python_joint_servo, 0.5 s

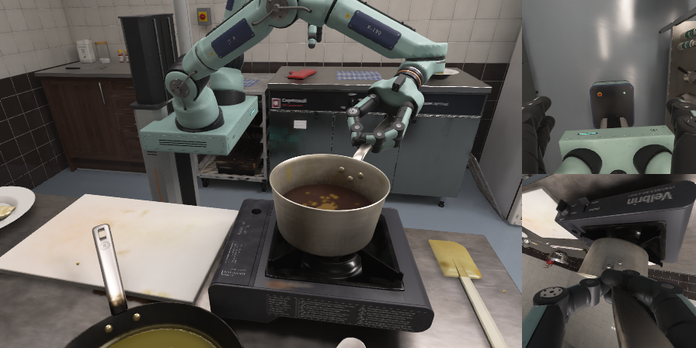R joints 5 49 -11 64 -109 123 -21, 582 -595 1107, -49 -75 -45, 87 -44 -21, 0, tips 0 -9 175, 15 -1 166, -15 4 173. L joints -42 18 -2 95 -44 97 104, 442 15 1237, 0 0 -100, 0 -100 0, 152, tips 0 92 177, 15 -91 178, -15 -91 178. Torso joints 541. Camera 508 -1233 1356, -19 87 -46, 98 20 -3
right.servo_j([0.086, 0.858, -0.195, 1.114, -1.901, 2.142, -0.360])
right.gripper.move(0.000)
right.move_thumb(0.000, -0.009, 0.175)
right.move_index(0.015, -0.001, 0.166)
right.move_middle(-0.015, 0.004, 0.173)
left.servo_j([-0.731, 0.307, -0.038, 1.652, -0.776, 1.700, 1.817])
left.gripper.move(0.152)
left.move_thumb(0.000, 0.092, 0.177)
left.move_index(0.015, -0.091, 0.178)
left.move_middle(-0.015, -0.091, 0.178)
torso.move(0.541)

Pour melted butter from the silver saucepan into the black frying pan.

right.servo_j([0.055, 0.849, -0.236, 1.099, -1.915, 2.170, -0.407])
right.move_thumb(0.000, -0.003, 0.172)
right.move_index(0.015, -0.016, 0.154)
right.move_middle(-0.015, 0.002, 0.172)
left.servo_j([-0.730, 0.304, -0.038, 1.655, -0.775, 1.699, 1.817])
